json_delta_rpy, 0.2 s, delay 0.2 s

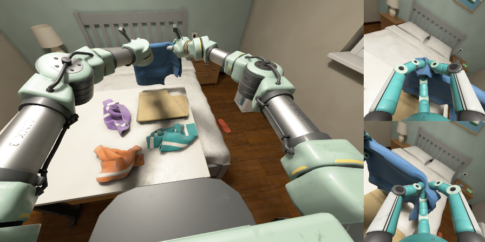R 874 -68 1137, 87 43 -26, 41 -90 -12, 2, tips 0 -7 145, 11 10 145, -6 0 143. L 870 126 1136, 93 26 -28, 37 -48 80, 6, tips 0 13 144, 7 -1 145, -10 -8 142. Base. Head -8 48. Camera 108 -12 1409, 66 -9 -75, -14 -99 0

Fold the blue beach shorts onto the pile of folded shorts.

{"right": {"grip": 0.18}, "left": {"position": {"x": 0.3, "y": -0.1, "z": 0.3}, "grip": 0.14}}
